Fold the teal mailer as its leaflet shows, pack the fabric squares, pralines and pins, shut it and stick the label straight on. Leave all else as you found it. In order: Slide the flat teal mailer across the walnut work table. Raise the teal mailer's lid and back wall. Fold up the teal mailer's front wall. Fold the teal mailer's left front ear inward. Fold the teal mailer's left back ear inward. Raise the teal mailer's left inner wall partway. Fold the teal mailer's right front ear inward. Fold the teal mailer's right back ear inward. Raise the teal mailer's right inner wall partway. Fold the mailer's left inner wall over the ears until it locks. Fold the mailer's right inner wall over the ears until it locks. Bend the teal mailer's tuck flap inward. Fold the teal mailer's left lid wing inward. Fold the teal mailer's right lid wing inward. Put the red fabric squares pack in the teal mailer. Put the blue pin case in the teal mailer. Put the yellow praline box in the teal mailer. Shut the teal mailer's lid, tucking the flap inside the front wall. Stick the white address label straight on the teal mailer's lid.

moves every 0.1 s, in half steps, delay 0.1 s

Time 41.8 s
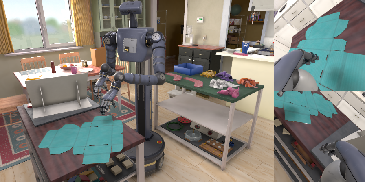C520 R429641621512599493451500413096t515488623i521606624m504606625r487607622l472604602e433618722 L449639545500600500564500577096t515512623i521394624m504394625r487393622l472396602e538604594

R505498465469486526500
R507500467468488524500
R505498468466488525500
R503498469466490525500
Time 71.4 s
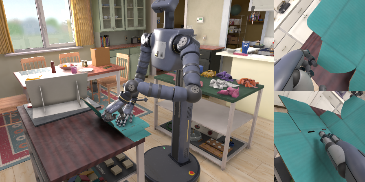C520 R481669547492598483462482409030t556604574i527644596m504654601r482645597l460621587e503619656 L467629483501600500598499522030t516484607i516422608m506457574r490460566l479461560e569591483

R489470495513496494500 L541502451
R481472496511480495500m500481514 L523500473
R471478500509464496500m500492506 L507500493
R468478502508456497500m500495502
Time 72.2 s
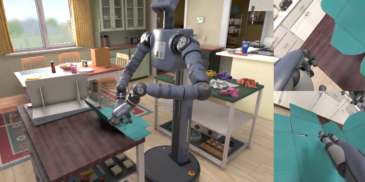C520 R472659546499600491502491400023t556604574i527644596m504639615r482644598l460622587e475607653 L475630473501600500598499522030t516484607i516422608m506457574r490460566l479461560e578587480

R466474499504452499500
R466474499502454499500
R468474500502454499500m500501499
R468474500504454499500
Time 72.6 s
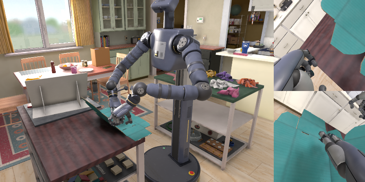C520 R464653546501600494537494407029t556604574i527644596m505653602r482644598l460622587e463597648 L475630473501600500598499522030t516484607i516422608m506457574r490460566l479461560e578587480

R473476499504458499500
R486486500502476499500
hold
hold
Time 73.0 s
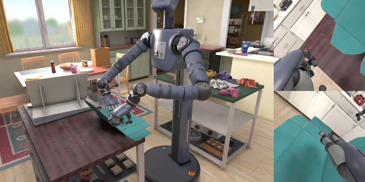C520 R459649546503600497561496421030t556604574i527644596m505653602r482644598l460622587e458591640 L475630473501600501598499522030t516484607i516422608m506457574r490460566l479461560e578587480

hold
hold
hold
L502498499
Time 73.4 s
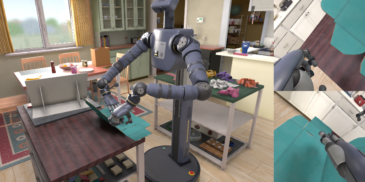C520 R459649546503600497561496421030t556604574i527644596m505653602r482644598l460622587e458591641 L475630473501600500598499522030t516484607i516422608m506457574r490460566l479461560e578587480

hold
hold
hold
Rl500502498
Rt505496502i500497504m500499501
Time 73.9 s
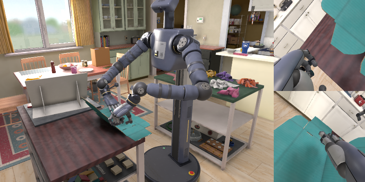C520 R459649546503600497561496421030t556604574i527644596m505653602r482644598l460622587e458591641 L476629473501600501598499522030t516484607i516422608m506457574r490460566l479461560e579587480

Rt520476515i498488513m500491508r501497503
Rt519446534i496478520m499480516r502488511l502497504
Rt493419545i495469522m499470518r504476518l506490511
Rt448408537i497478514m500467513r504470519l509487513
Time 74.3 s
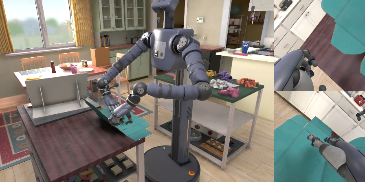C520 R459649546503600497561496421048t577572595i524629612m504640614r484637605l461622587e458591641 L476629473501600501598499522030t516484607i516422608m506457574r490460566l479461560e579587480

Rt446432519i498483509m500472508r503480511l509486512
Rt462462503r502485506
Rt486484497l503494504
Rt491494498r500495502
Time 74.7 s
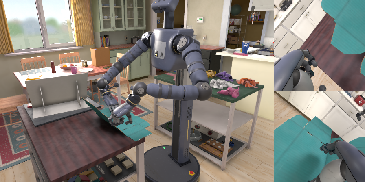C520 R459649546503600497561496421096t523492624i521606624m504607625r488610620l471606601e458591641 L476629473501600501598499522030t516484607i516422608m506457574r490460566l479461560e579587480

Rl501498501 Lt500501502i500498503m500500502
Rl500500501 Lt501506509i500491511m500499515r500501505l500500502
Lt503515515i502481516m499481538r499495532l501503517
Rl500501500 Lt499523514i503476512m498451547r496467553l498486542
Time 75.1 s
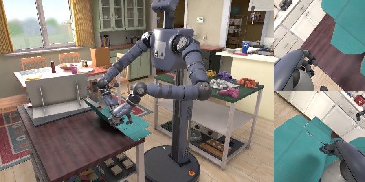C520 R459649546503600497561496421096t516488623i521604625m504607625r487607622l472604602e458591641 L476629473501600501598499522036t517488613i516415616m506457583r490461569l479461561e579587480

Rl501499501 Lt497520507i505486506m499441534r496442548l493452545
Rl501500500 Lt500513501m500461514r499442525l492437526
Lt499506499i502499500m500480501r501467506l494449503
Li501498499m500491499r501486499l500478495
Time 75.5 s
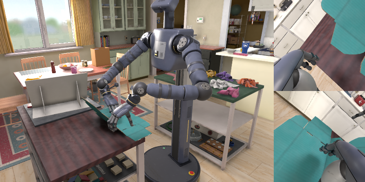C520 R459649546503600497561496421096t516488623i521604625m504607625r487607622l472604602e458591641 L476629473501600501598499522096t516510624i520397625m504401626r487405623l472412609e579587480

Lr500492498l501492497
Ll500496498
R500502500t500502500i500499500m500498500r500498500l499499500 L503502505498500501500t500492501i500502500m500504500r500501499l500502501
R499514503t500505502i500497501 L517510537486502500500t500484501i500509500m500513500r500512500l500509504
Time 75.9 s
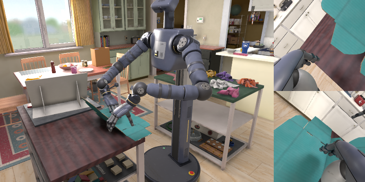C520 R459649546503600497561496421096t516488623i521604625m504606625r487607622l473604603e458591641 L476629473501600500598499522096t515512623i521399626m504394625r488394621l472398604e579587480

R502530506t499501500i500501500 L532520573473504499500t500484501m500513501l500509504
R504538509498498501500 L538524593469506501500t500487500i500506499m500513500r500512500l500507503
R502536511i500503499 L540524596469508504500t500487500i500507499m500512500r500512500l500509502
R501532504500498500500 L539526594472508504500t500493500i500510500m500512500r500512500l500510502
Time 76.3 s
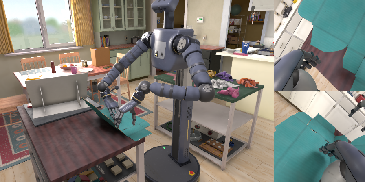C520 R459655548503600496562496422096t515490623i521604625m504605625r487605622l472600605e460593641 L482634488499598481598504518070t515494624i521408626m504409625r488409622l472407608e584591483

R499526498 L538526593476508504500t500494500i500511500m500505500r500505500
R493514493 L538526590482508505500i500504500m500505500r500505500l500504500e523532538
R483512492t500503501 L538526590486510507500i500504500l500502500e527528537
R478512488t499505502 L536528589491512511500t500496500i500502500m500502500
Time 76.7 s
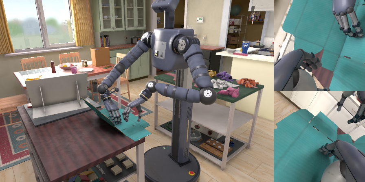C520 R458658547502600497562496422096t516486622i521604625m504605625r487605622l472600605e461594639 L491639508493594465599511511053t515487624i521418626m504418625r488418622l472417609e590598491

R481514489 L535528588494510513500t500499500m500502500
R492520498t499507502m500500501 L536528586501510516500t500495500i500503500m500502500
R504528507t499507502 L538526585508510519500t500501500i500501500m500501500
R507528510t499508502 L540526584513510523500e557502539
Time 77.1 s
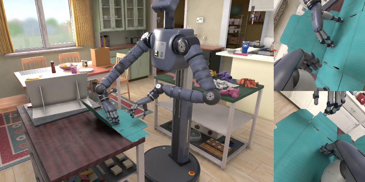C520 R456659544502600497562496422096t515486622i521604625m504604625r487605622l472600605e461594635 L499645528480591465597522502047t515483624i521421626m504421625r488420622l472418609e599604501

Rt500509503m500500501 L537526581516508523500e558496536
R503530508t501510503 L527530569519508525500
Rt501511503m501500501 L518534560521508527500
L508540548521506527500
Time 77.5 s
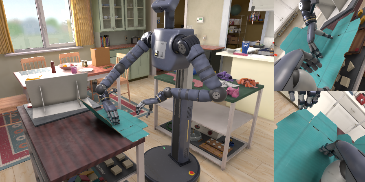C520 R456659545502600496562496422096t514486622i521604625m503604625r487605622l472600605e461594636 L506651546460589478591541500049t515485624i521421626m504421625r488420622l472418609e612603510

Rt502512503 L495542535521506527500
Rt502513503m502500501 L480542521519506525500
Rt503514504 L471538510518504524500
Rt503513503 L478524503513504516500
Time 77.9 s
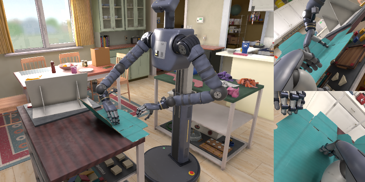C520 R456659545501600496562496422096t514486622i521604625m503605625r487605622l472600605e461594636 L504659554443581492582558504049t515485624i521421626m504421625r488420622l472418609e616605520

Rt503512503 L489508498
Rt502511503
Rt502510502
Rt502508502m502499502
hold
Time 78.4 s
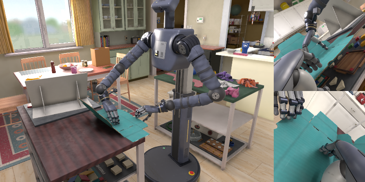C520 R456659545501600496562496422096t514486622i521604625m504605625r487605622l472600605e461594636 L502661554439579496579562505049t515485624i521421626m504421625r488420622l472418609e614607520

hold
Rm501498501 L495500496
hold
hold
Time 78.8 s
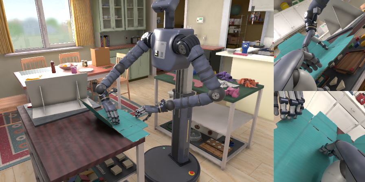C520 R456658545501600496562496422096t515487622i521604625m504605626r487605622l472600604e461594636 L501661554439579496579561505049t515485624i521421626m504421625r488420622l472418609e614607520

Rm501497501 L496502498
hold
L488502493
L473500482
L461500471500498500500
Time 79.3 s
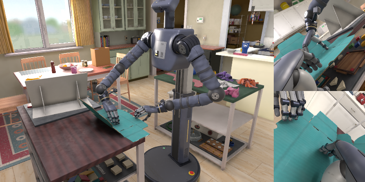C520 R456658545501600496562496422096t515487622i521604625m504605625r487605622l472600604e461594636 L500661553439579496579562505049t515485624i521421626m504421625r488420622l472418609e613607520

Rm501496501 L457502468
L463492474500498500500
L479474483499496503500
Rm500496501 L491460489501492504500
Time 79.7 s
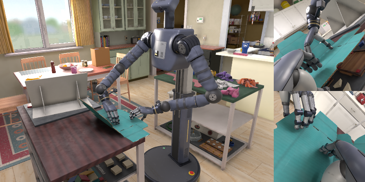C520 R456658545501600496562496422096t515486622i521604625m504605625r487605622l472601604e461594636 L492659548438579495578562506050t516486624i521421626m504421625r488420622l472418609e609609519

L493454490498488508500
L491454489498486511500t498497500
L487456487499486510500t498495500
L481460482500486507500
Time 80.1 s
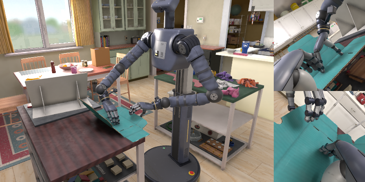C520 R456659545501600496562496422096t514486622i521604625m504605625r487605622l472601604e461594636 L491650545434574489573567512053t516490624i521421626m504421625r488420622l472418609e611609521

Rt503507501m501495501 L473466477499484503500t498493500
Rl500502499 L465472473499484496500t499491500e478516510
R504530509m502495502 L460480469503486491500t499489499e468516502
L456490467504486488500t499488499e461518502
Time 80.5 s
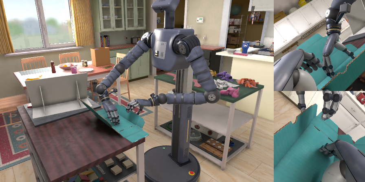C520 R456658545501600497562497422096t515487622i521604625m503605625r487605622l472602604e461594636 L486643540435574481571567521056t514492625i521421626m504421625r488420622l472418609e609611524

Rt502507502m503495502 L456500467504486488500t500487499e455518501
Rt502507502 L457510468504486488500t501487499
L457518468504488488500t501487499
Rm503496501 L464518476503490491500t502488499
